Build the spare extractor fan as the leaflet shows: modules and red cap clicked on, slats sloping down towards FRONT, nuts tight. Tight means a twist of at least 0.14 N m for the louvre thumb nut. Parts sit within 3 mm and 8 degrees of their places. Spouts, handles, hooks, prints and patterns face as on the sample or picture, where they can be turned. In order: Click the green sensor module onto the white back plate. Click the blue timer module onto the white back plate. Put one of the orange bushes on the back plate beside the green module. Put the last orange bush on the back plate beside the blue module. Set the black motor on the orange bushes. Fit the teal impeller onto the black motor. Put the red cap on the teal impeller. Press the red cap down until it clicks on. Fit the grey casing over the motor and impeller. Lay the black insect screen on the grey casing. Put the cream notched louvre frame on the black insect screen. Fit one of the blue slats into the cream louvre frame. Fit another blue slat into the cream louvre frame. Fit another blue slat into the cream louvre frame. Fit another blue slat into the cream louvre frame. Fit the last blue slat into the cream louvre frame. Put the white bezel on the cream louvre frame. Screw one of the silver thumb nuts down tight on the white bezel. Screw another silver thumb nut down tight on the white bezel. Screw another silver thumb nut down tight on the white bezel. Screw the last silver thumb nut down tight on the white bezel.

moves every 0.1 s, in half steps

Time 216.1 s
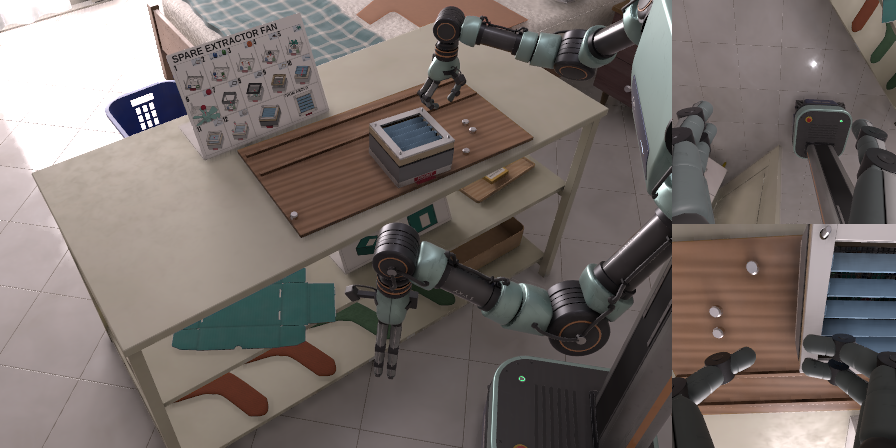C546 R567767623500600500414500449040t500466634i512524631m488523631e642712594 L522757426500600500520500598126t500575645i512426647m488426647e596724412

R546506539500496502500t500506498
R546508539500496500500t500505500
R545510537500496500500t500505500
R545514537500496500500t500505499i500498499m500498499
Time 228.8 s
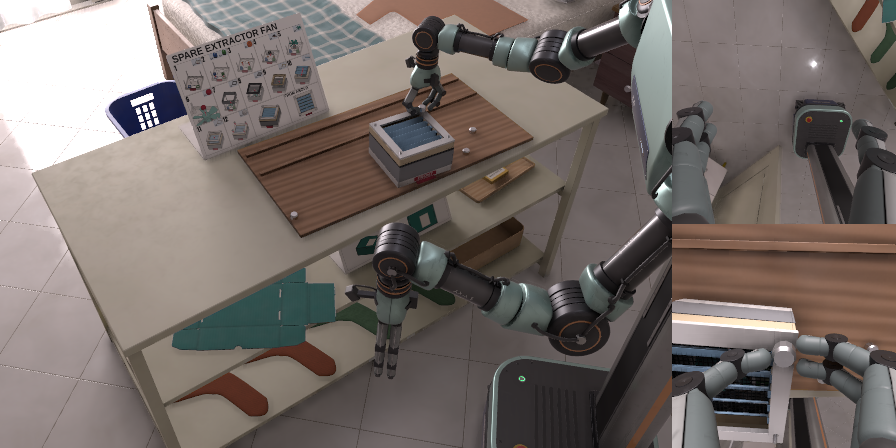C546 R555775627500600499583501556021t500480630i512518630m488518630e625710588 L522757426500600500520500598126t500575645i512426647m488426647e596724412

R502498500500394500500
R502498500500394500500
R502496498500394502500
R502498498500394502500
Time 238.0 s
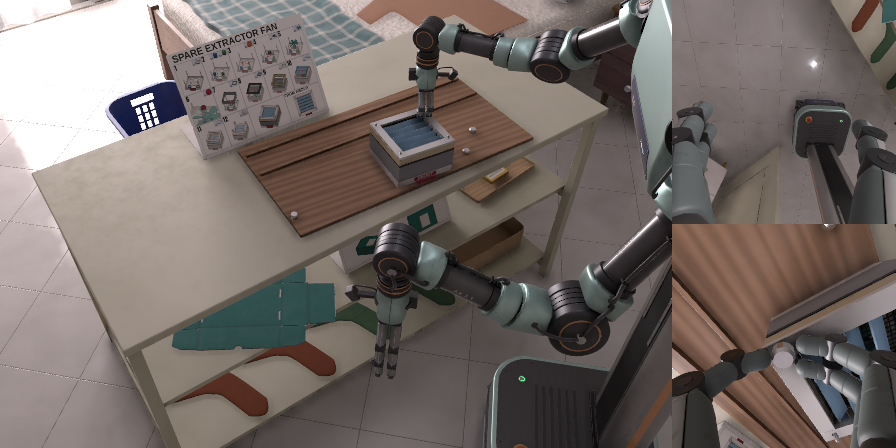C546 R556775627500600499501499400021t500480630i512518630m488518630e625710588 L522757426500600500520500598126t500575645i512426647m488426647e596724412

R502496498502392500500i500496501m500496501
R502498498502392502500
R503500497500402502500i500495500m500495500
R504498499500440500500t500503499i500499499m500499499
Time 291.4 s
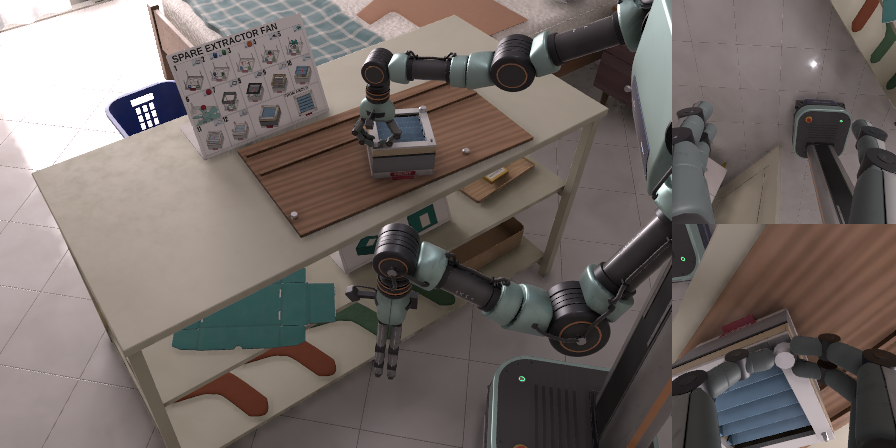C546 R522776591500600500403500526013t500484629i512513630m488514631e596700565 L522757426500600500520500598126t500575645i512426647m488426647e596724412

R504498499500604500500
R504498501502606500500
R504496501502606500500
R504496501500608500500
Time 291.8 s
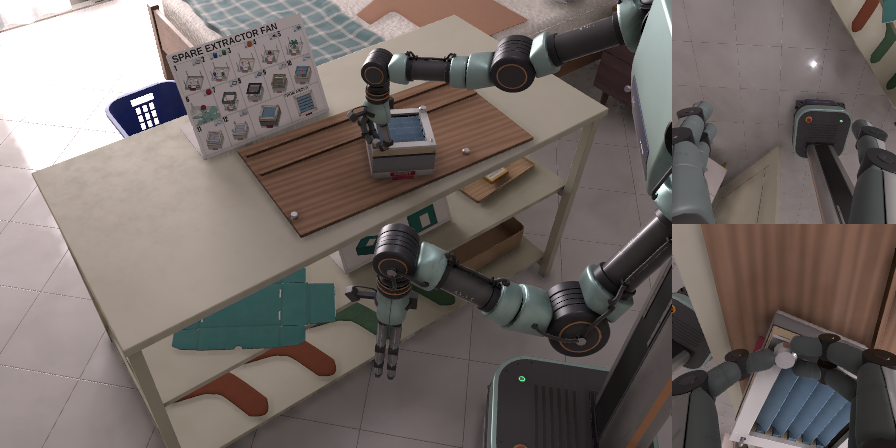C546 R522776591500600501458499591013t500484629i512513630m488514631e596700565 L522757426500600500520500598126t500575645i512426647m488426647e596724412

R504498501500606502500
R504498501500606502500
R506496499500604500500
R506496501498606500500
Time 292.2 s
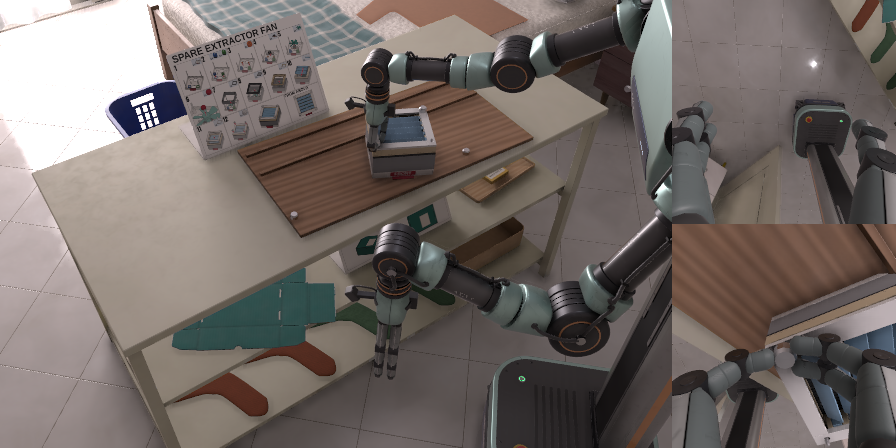C546 R522776591500600501534499594013t500484629i512513630m488514631e596700565 L522757426500600500520500598126t500575645i512426647m488426647e596724412

R506496501498606500500
R504496501500606502500
R504496499500604502500
R504496499500608500500t500505498i500497499m500496498
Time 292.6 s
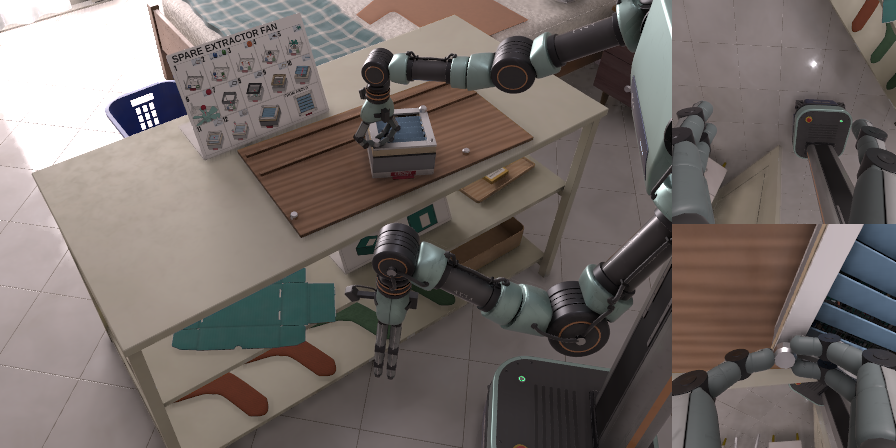C546 R522776591500600501586500550013t500484629i512513630m488514631e596701565 L522757426500600500520500598126t500575645i512426647m488426647e596724412

R504498499500606500500t500502499i500499499m500498499
R504496499500600500500t500499500i500501500m500501500
R505496497500562502500t500498500i500502500m500502500
Rt500496500i500504500m500504500
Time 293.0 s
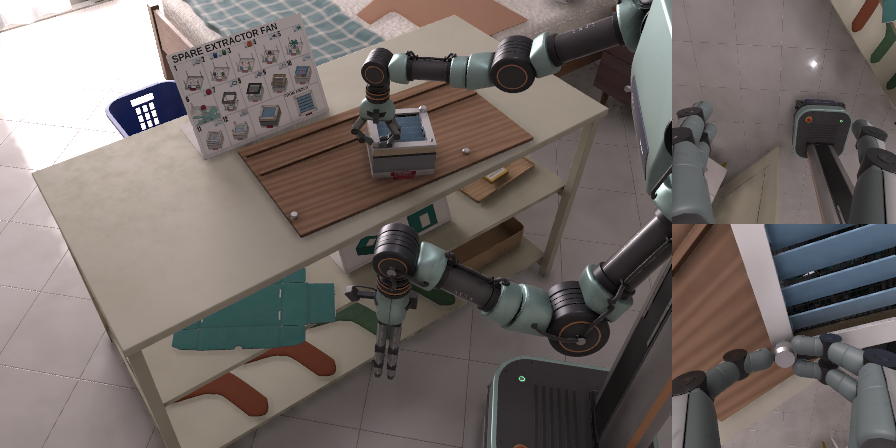C546 R522776591500600501599500486016t500482630i512515630m488515631e596700565 L522757426500600500520500598126t500575645i512426647m488426647e596724412

R504498499500504500500
hold
Rt500500499i500502500
R504496499500492500500t500501500m500501500
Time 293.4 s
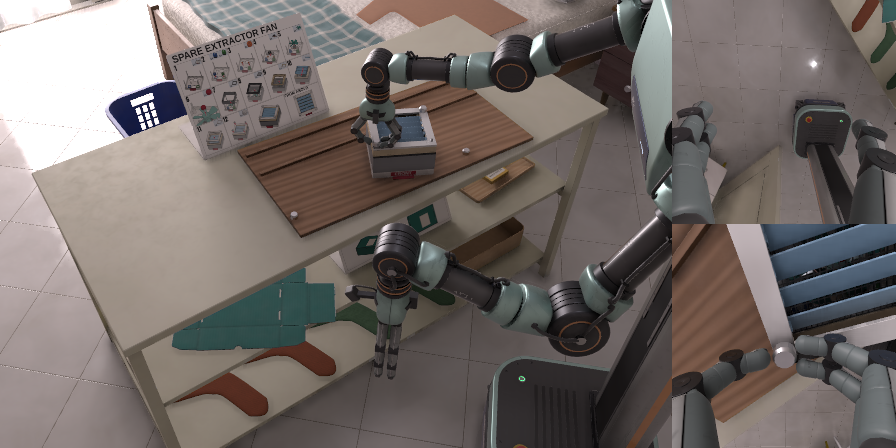C546 R522776591500600501599500486021t500480629i512518630m488518631e596700565 L522757426500600500520500598126t500575645i512426647m488426647e596724412

R504496499500456500500
R504496501500416500500
R504496501500400500500
R504496499500394500500
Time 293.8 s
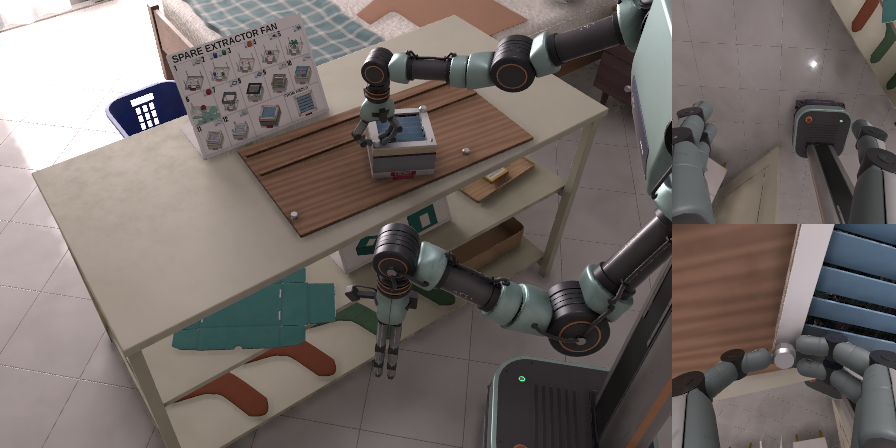C546 R522775591500600501594499535021t500481630i512518630m488518631e596700565 L522757426500600500520500598126t500575645i512426647m488426647e596724412

R503496497500392500500
R503496497500394500500
R504498499500394500500
R504498499500394500500
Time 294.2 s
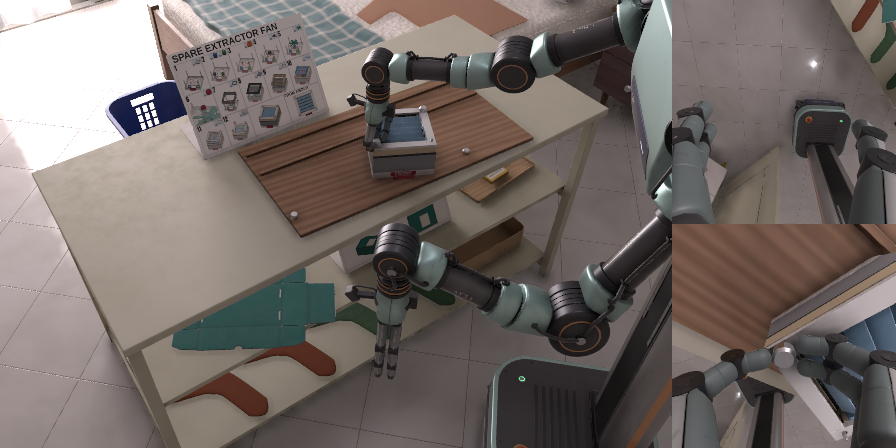C546 R522775591500600501532499595021t500481630i512518630m488518631e596700565 L522757426500600500520500598126t500575645i512426647m488426647e596724412

R504498499500392500500
R504496499500392498500
R504496499500392498500
R503496497500396500500
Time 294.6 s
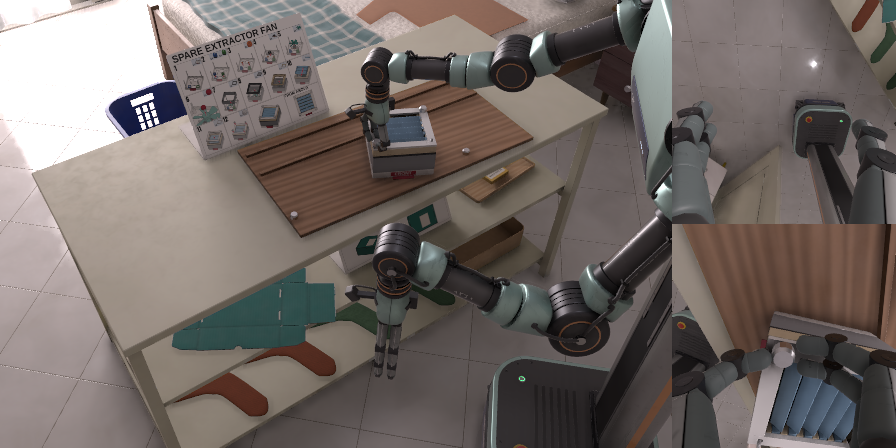C546 R522775591500600501455500589021t500481630i512518630m488518631e596700565 L522757426500600500520500598126t500575645i512426647m488426647e596724412

R504498499500394500500
R504498499500394500500
R504496499500392500500
R504498499500394500500
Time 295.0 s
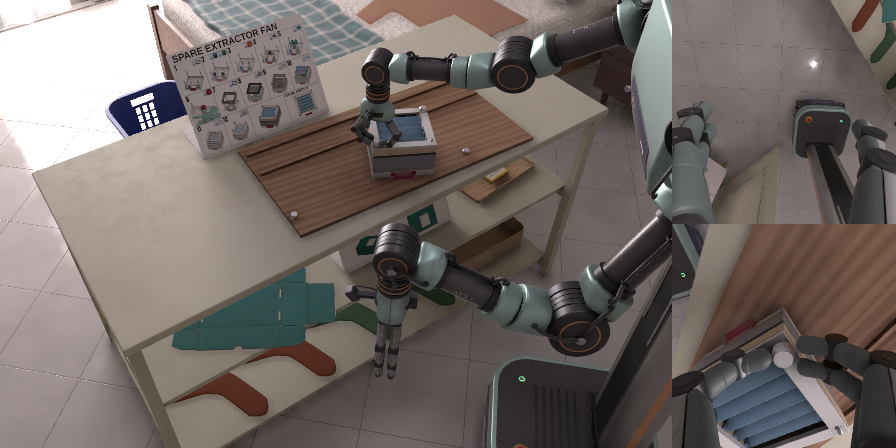C546 R522775591500600501408500540021t500481630i512518630m488518631e596701565 L522757426500600500520500598126t500575645i512426647m488426647e596724412

R504498499500394500500
R504496499500394500500
R504496499500394498500
R504498499500394498500
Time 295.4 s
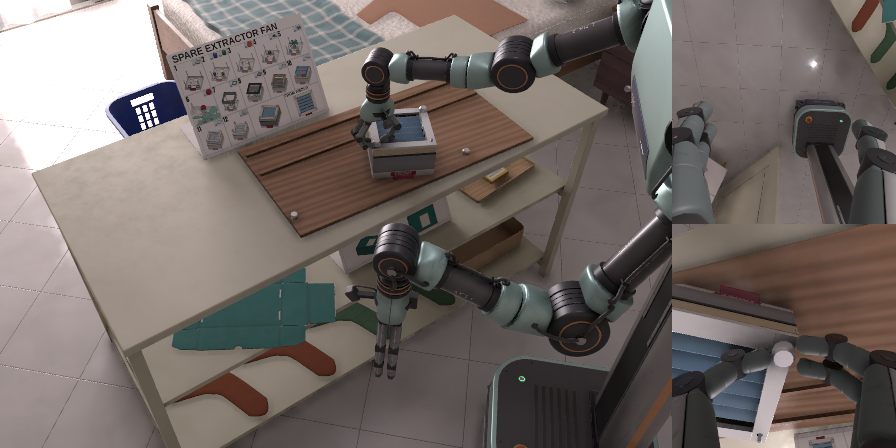C546 R522775591500600501411501454021t500481630i512518630m488519631e596700565 L522757426500600500520500598126t500575645i512426647m488426647e596724412

R504498499500396500500
R504496499500396500500
R504496499500394500500
R503496497500394500500
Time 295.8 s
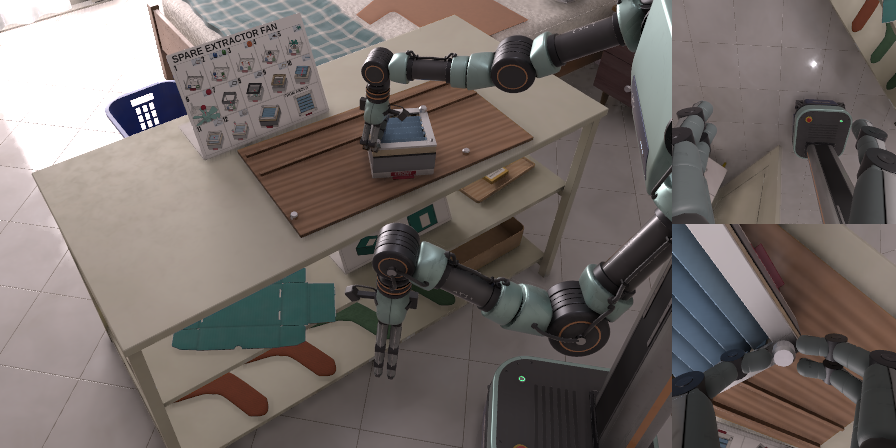C546 R522775591500600501459501409021t500481630i512518630m488519631e596700565 L522757426500600500520500598126t500575645i512426647m488426647e596724412

R503498497500392500500
R504498499500394500500
R504496499500394500500
R504496499500394500500
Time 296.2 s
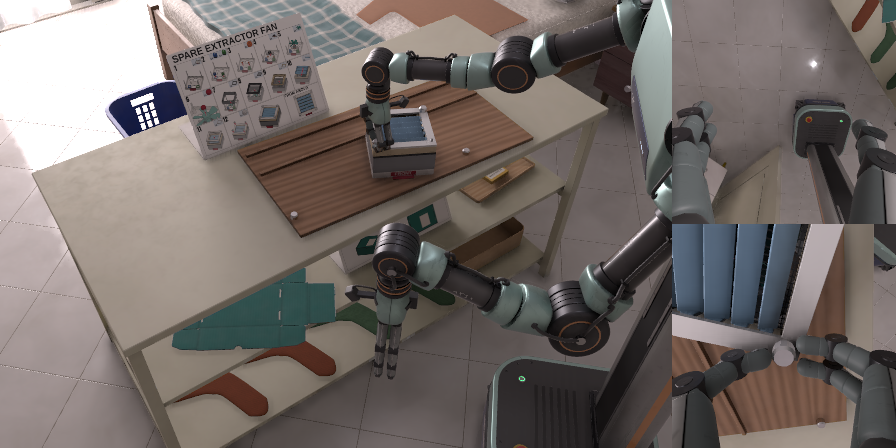C546 R522775591500600500546500411021t500481630i512518630m488519631e596701565 L522757426500600500520500598126t500575645i512426647m488426647e596724412

R504500499500396500500
R504502499500402500500t500504500i500496501m500495500
R502500500500436500500t500505500
Rt500505500i500495500m500495500
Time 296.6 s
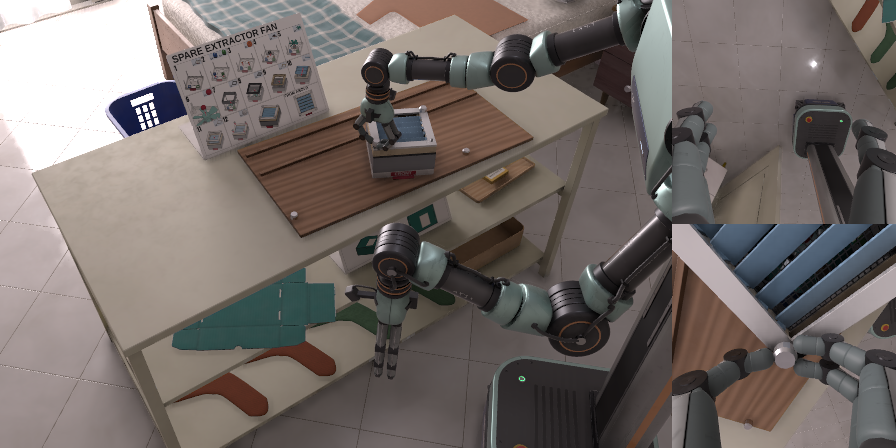C546 R522776591500600500586500450015t500483630i512515631m488515631e596700565 L522757426500600500520500598126t500575645i512426647m488426647e596724412

Rt500499500i500494500m500495500
R505498497t500502498i500497498m500497498
Rt500509493i500492495m500493495
Rt500514491i500491493m500491494
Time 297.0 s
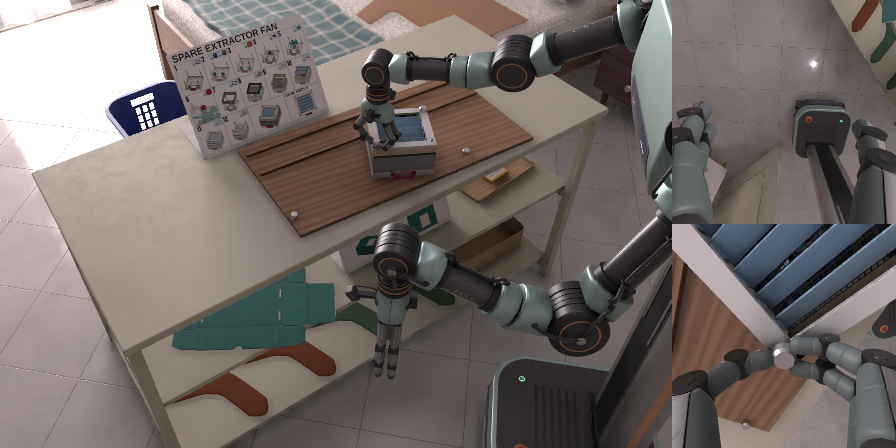C546 R522776591500600500586500449012t500484629i512513630m488512630e596700565 L522757426500600500520500598126t500575645i512426647m488426647e596724412

Ri500491495
Ri500490495m500491496
Rt500513492m500490495
Rt500514492i500489494
Ri500488494m500489495
Rt500514491
R503496497502508502500t500515491m500488494
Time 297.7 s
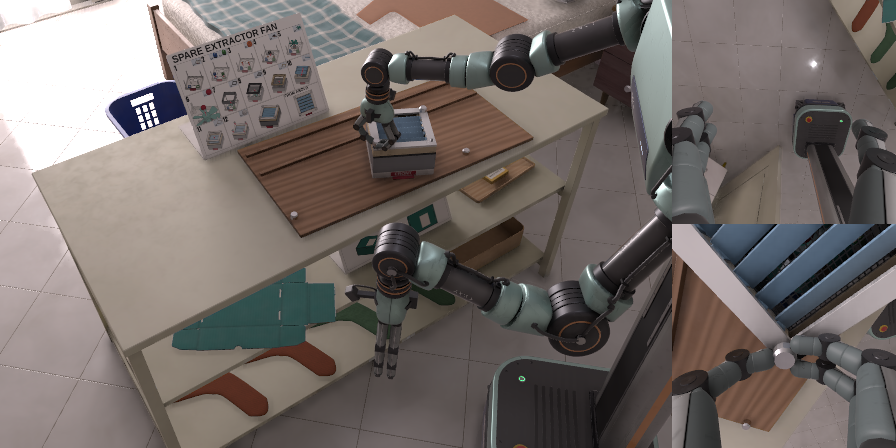C546 R522776591500600500586500449011t500485629i512513631m488512630e596700565 L522757426500600500520500598126t500575645i512426647m488426647e596724412

R502496498502546502500i500487493
R502496500500586500500t500515490
R502496500500606502500t500516489i500486492m500487493
R502496500500614502500t500517488i500485491m500486492
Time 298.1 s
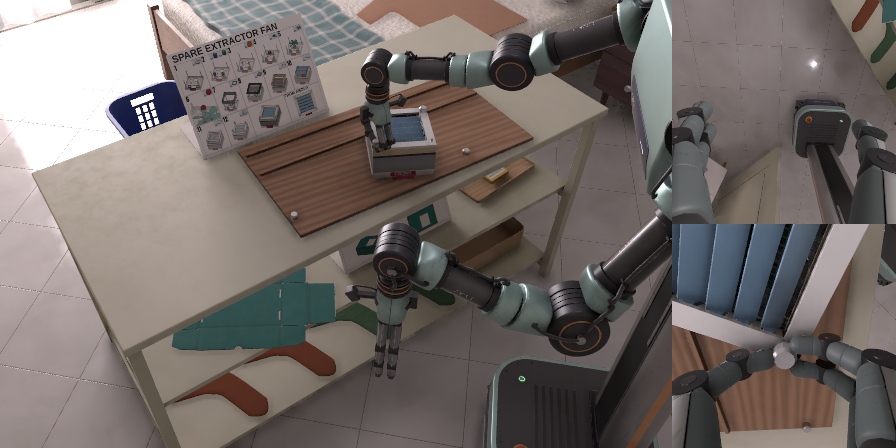C546 R522776591500600500539500408011t500485629i512513631m488512630e595699565 L522757426500600500520500598126t500575645i512426647m488426647e596724412

R502496500500612502500
R502496500502610500500t500517489i500486492
R502496502502612500500
R504496501502612502500
